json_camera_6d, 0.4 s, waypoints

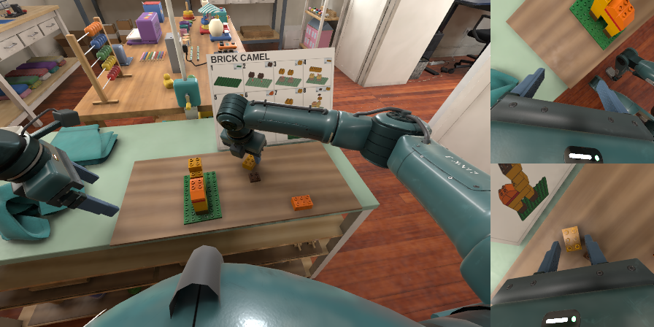R 13 -22 621, 18 42 89, 88 34 -34, 47. L -291 59 408, 24 48 85, 70 51 -49, 100. Base. Camera 1205, 0 -69 -72
{"right": {"position": [0.013, -0.022, 0.621], "rotation": [0.446, -0.842, 0.303, 0.877, 0.342, -0.338], "gripper": 0.047}, "left": {"position": [-0.291, 0.059, 0.408], "rotation": [0.669, -0.712, 0.212, 0.703, 0.515, -0.490], "gripper": 0.100}, "base": [0.000, 0.000, 0.000]}

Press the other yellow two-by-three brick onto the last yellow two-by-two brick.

{"right": {"position": [0.011, -0.005, 0.638], "rotation": [0.450, -0.841, 0.300, 0.877, 0.354, -0.326], "gripper": 0.047}, "left": {"position": [-0.291, 0.059, 0.408], "rotation": [0.668, -0.714, 0.211, 0.704, 0.514, -0.490], "gripper": 0.100}, "base": [0.000, 0.000, 0.000]}
